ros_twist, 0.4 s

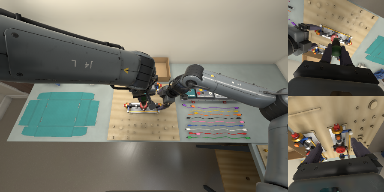R 466 -103 135, 0 34 -94, -100 1 1, 94. L 424 2 275, 1 0 -100, -16 99 0, 28. Base. Head 0 66. Camera 219 0 764, 41 0 -91, 0 -100 0

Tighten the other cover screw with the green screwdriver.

right_twist: {linear: {x: 0.000, y: 0.000, z: 0.000}, angular: {x: 0.00, y: 0.00, z: 0.00}}
right_gripper: {position: 0.094}
left_twist: {linear: {x: 0.001, y: 0.001, z: 0.009}, angular: {x: 0.00, y: 0.00, z: 1.91}}
left_gripper: {position: 0.000}
cmd_vel: {linear: {x: 0.000, y: 0.000}, angular: {z: 0.000}}
head: {pan: 0.00, tilt: 0.00}
